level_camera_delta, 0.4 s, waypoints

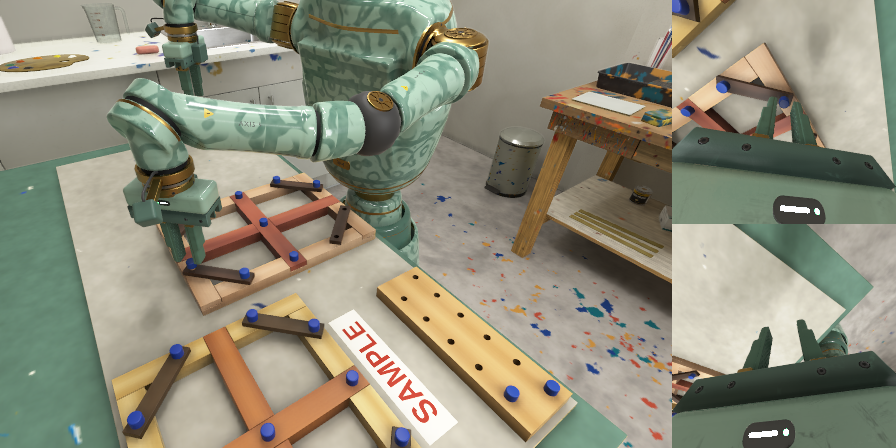R -339 314 940, -1 100 0, 18 0 98, 36. L -216 386 439, -1 100 0, -99 -1 16, 21. Base. Camera 454, 1 60 80, 100 -1 0

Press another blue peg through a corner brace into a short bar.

R500500500500500500500 L500498500500500499479 B500500500
